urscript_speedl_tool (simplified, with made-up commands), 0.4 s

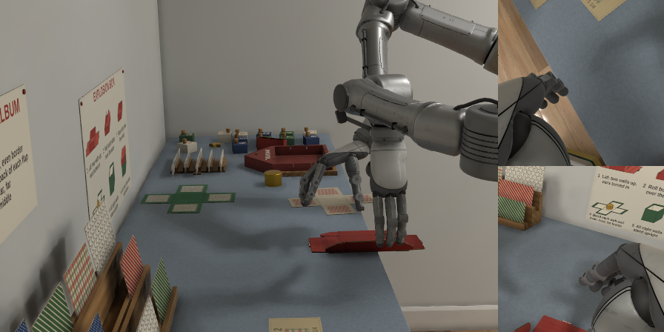R 170 499 1534, -12 90 -42, -99 -13 0, 102, tips 9 -7 134, 25 110 136, 7 112 135, -11 112 131. L 237 470 1380, 0 86 50, -1 -50 86, 104, tips 6 37 118, 25 -142 112, 7 -142 113, -12 -143 108. Base. Camera 591, -1 26 97, 100 3 0

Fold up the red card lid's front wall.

right: speedl(in_tool([0.000, 0.000, 0.000, 0.00, 0.00, 0.00]), a=5)
right: rq_move(163)
right: set_thumb([0.050, 0.244, -0.088])
right: set_index([0.009, 0.090, -0.066])
right: set_middle([-0.005, 0.119, -0.056])
right: set_ring([-0.018, 0.094, -0.051])
left: speedl(in_tool([0.000, 0.000, 0.000, 0.00, 0.00, 0.00]), a=5)
left: rq_move(0)
left: set_thumb([0.001, 0.002, -0.003])
left: set_index([0.000, 0.000, 0.000])
left: set_middle([0.000, 0.000, 0.000])
left: set_ring([0.000, 0.000, 0.000])
set_base([0.000, 0.000, 0.000])
